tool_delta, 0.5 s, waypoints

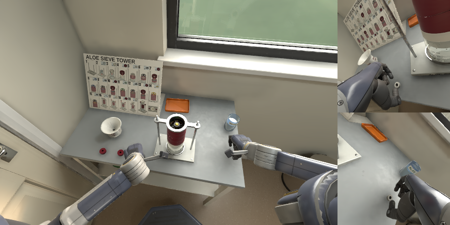R 294 663 296, -1 100 0, 0 0 100, 15, tips 17 26 107, 17 69 108, 6 44 74, -10 40 66, -22 39 60. L -127 663 256, 0 100 0, 34 0 -94, 16, tips 17 -25 106, 17 -69 108, 6 -44 74, -10 -40 66, -22 -39 59. Base. Head -5 52. Camera 683, 0 78 62, 100 0 0

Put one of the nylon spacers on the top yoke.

R500500500500500500499t500500499i499500500m500499501r500500499l500500500 L500500508500500500499t500500500i500501499m500500500r500500499l501500500 B500500500 E502500
